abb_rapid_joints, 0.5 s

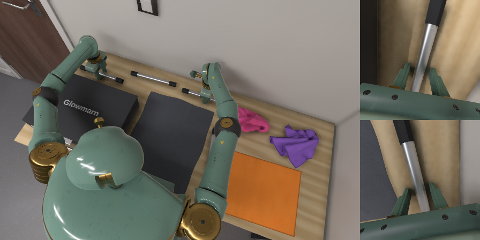R joints 100 4 -107 38 -105 91 -86, 665 -109 812, 0 -1 -100, 100 2 0, 42. L joints 76 47 -56 63 106 -113 -43, 601 431 812, 0 0 -100, 100 -1 0, 42. Torso joints 231. Base. Camera 61 -181 1838, 39 13 -91, 36 -93 2
T_ROB_R: MoveAbsJ [99.5,4.0,-107.4,37.6,-105.4,91.5,-85.6], vmax, fine, tool0;
T_ROB_R: g_MoveTo 41.8;
T_ROB_L: MoveAbsJ [75.7,47.1,-56.4,62.8,105.5,-113.4,-43.4], vmax, fine, tool0;
T_ROB_L: g_MoveTo 41.7;
Set_torso [230.6];
Set_base [0.0,0.0,0.0];

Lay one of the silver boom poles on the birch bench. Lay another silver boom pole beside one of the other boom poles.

T_ROB_R: MoveAbsJ [99.8,4.6,-107.4,38.9,-105.6,91.1,-84.7], vmax, fine, tool0;
T_ROB_R: g_MoveTo 14.8;
T_ROB_L: MoveAbsJ [75.9,47.1,-56.4,62.7,105.7,-113.7,-43.2], vmax, fine, tool0;
T_ROB_L: g_MoveTo 14.7;
Set_base [0.0,0.1,0.0];
